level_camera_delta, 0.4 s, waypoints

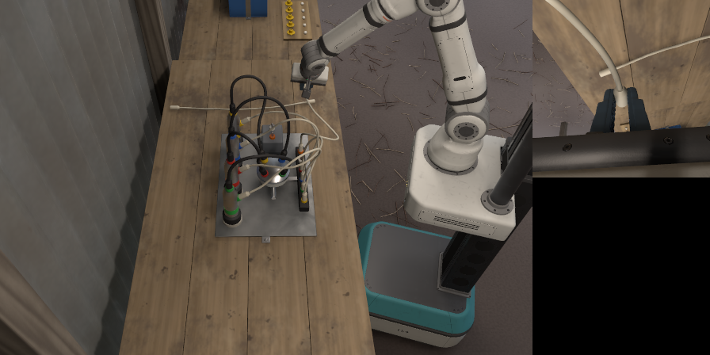R 132 1043 1237, -4 89 45, -99 -9 8, 14. Base. Camera 2057, 0 77 63, 100 0 0

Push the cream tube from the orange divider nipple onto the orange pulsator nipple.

R478493487470517508486 B500500500
